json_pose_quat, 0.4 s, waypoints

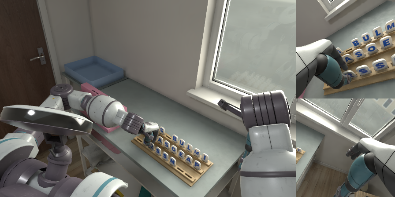R 379 -579 1247, 1 0 -100, 87 -50 1, 119, tips 21 -14 152, 30 130 154, 6 130 155. L 644 -130 891, 9 -1 -100, -98 16 -9, 6, tips 21 -40 153, 24 -77 155, 9 -54 93. Camera -183 -473 1738, 77 34 -53, 41 -91 1
{"right": {"position": [0.379, -0.579, 1.247], "rotation": [0.002, 0.865, 0.501, 0.003], "gripper": 0.119, "thumb": [0.021, -0.014, 0.152], "index": [0.030, 0.130, 0.154], "middle": [0.006, 0.130, 0.155]}, "left": {"position": [0.644, -0.130, 0.891], "rotation": [0.030, -0.648, 0.760, -0.031], "gripper": 0.006, "thumb": [0.021, -0.040, 0.153], "index": [0.024, -0.077, 0.155], "middle": [0.009, -0.054, 0.093]}}

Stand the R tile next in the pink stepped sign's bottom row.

{"right": {"position": [0.379, -0.580, 1.248], "rotation": [0.002, 0.866, 0.501, 0.003]}, "left": {"position": [0.644, -0.130, 0.879], "rotation": [0.028, -0.648, 0.760, -0.034], "gripper": 0.000, "thumb": [0.021, -0.047, 0.153], "index": [0.024, -0.072, 0.155]}}
